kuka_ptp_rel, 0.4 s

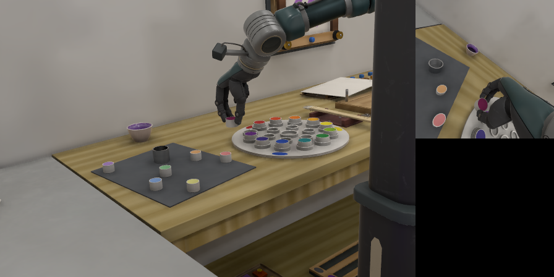R joints 45 36 -90 105 9 -64 80, 462 -27 80, 0 1 -100, 99 15 0, 23, tips 15 29 124, 24 68 125, 6 67 124, -10 41 56, -22 42 51. Torso joints 872. Base. Camera -471 439 372, 87 -37 -31, -41 -91 -7

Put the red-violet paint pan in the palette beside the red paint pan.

PTP_REL {A1 2.33, A2 4.66, A3 -0.02, A4 -7.28, A5 4.38, A6 12.21, A7 -5.16}
GRIP(8.6)
SET_ring({ring_x -0.3, ring_y 1.3, ring_z -1.0})
SET_torso({t1 -1.1})
